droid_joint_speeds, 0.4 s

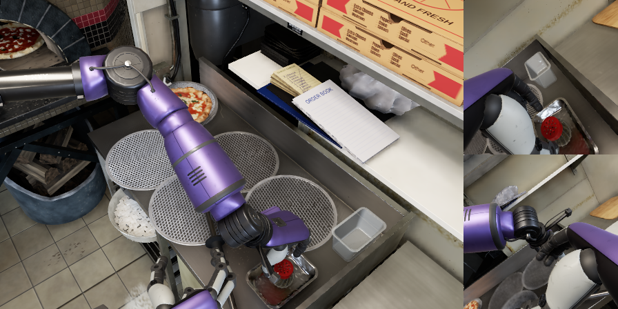R joints 48 18 -70 97 -144 24 -88, 687 256 1190, -19 92 -34, 98 20 0, 106, tips 26 16 218, 41 148 219, 11 148 219, -17 71 116, -37 68 104. L joints 88 29 -119 74 -126 66 -71, 938 397 997, 1 0 -100, -72 -70 -1, 54, tips 26 -26 218, 26 -137 219, 11 -76 130, -17 -70 115, -37 -69 104. Torso joints 720. Camera 853 -234 2106, -8 69 -72, 99 12 0

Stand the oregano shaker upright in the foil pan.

[0.00, 0.00, 0.00, -0.01, 0.01, 0.00, 0.00, 0.37, 0.000, 0.000, 0.000, 0.000, 0.000, 0.000, 0.000, 0.000, 0.000, 0.000, 0.000, 0.000, 0.000, 0.000, 0.000, 0.21, 0.09, 0.06, 0.28, 0.09, 0.22, -0.01, 0.68, 0.000, 0.000, 0.000, 0.000, 0.000, 0.000, 0.000, 0.000, 0.000, 0.000, 0.000, 0.000, 0.000, 0.000, 0.000, 0.000]
